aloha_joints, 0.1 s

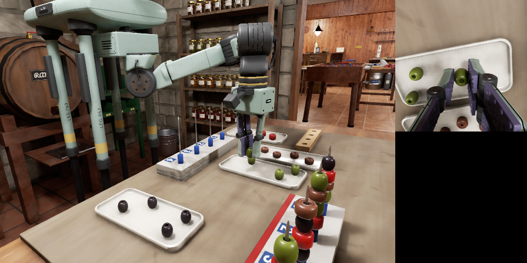R joints -35 107 88 97 73 89 42, 726 -138 75, 0 0 -100, -97 24 0, 17. Torso joints 607. Base. Camera 942 -661 291, -55 78 -29, 82 57 -3
[-0.602, 1.875, 1.543, 1.691, 1.270, 1.560, 0.725, 0.14, 0.607, 0.000, 0.000, 0.000]

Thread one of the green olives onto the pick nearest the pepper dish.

[-0.646, 1.933, 1.467, 1.700, 1.201, 1.622, 0.733, 0.13, 0.607, 0.000, 0.000, 0.000]
